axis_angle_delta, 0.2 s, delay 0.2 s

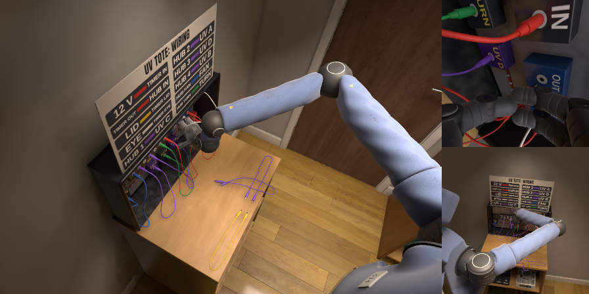R 973 -146 167, 77 -18 -61, 61 -5 79, 0, tips 0 -9 159, 15 4 159, -15 7 160. Base. Camera 311 341 1132, 41 -45 -79, -68 -73 7

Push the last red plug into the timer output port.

position: 0.7 0.2 0.0; rotation: 0.74 -0.23 -0.64 0.4; thumb: 0.0 0.3 -0.2; index: 0.0 -0.2 -0.1; middle: 0.0 -0.3 -0.1
base: 0.0 0.0 0.0
